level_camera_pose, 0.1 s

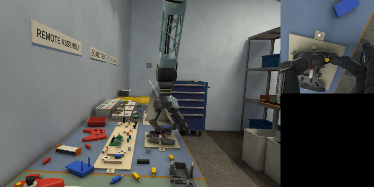R 129 275 854, 5 100 1, 98 -5 17, 11, tips 0 -19 157, 30 95 176, 0 16 159, -30 101 174. Camera 1103, 0 11 99, 100 -3 0
R532569464505600501598495517011t500500500i500500500m500500500r500500500

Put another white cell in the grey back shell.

R532569464505600501598495517014t500498500i500508495m500501500r500507496
